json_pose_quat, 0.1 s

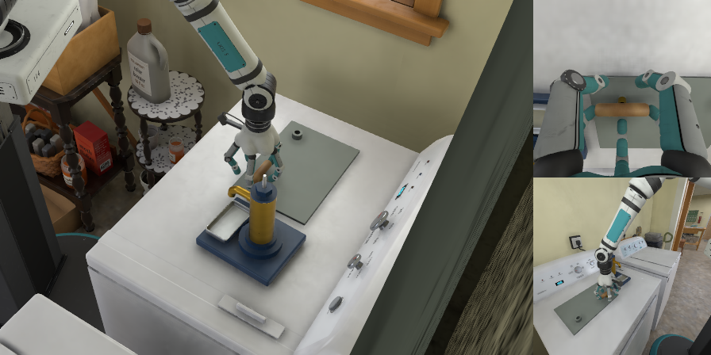R 632 43 40, 0 0 -100, 97 25 0, 77, tips 0 -44 147, 42 -13 147, 30 40 148, -27 37 147, -48 -15 148. Base. Camera 791 -1041 1190, -8 68 -73, 98 17 5
{"arm": {"position": [0.632, 0.043, 0.040], "rotation": [0.001, -0.612, -0.791, 0.000], "gripper": 0.077, "thumb": [0.000, -0.044, 0.147], "index": [0.042, -0.013, 0.147], "middle": [0.030, 0.040, 0.148], "ring": [-0.027, 0.037, 0.147], "little": [-0.048, -0.015, 0.148]}, "base": [0.000, 0.000, 0.000]}

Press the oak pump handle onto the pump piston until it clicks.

{"arm": {"position": [0.632, 0.043, 0.041], "gripper": 0.062, "thumb": [0.000, -0.045, 0.147], "index": [0.042, -0.014, 0.147], "middle": [0.017, 0.033, 0.145], "ring": [-0.027, 0.036, 0.147], "little": [-0.037, -0.007, 0.145]}}
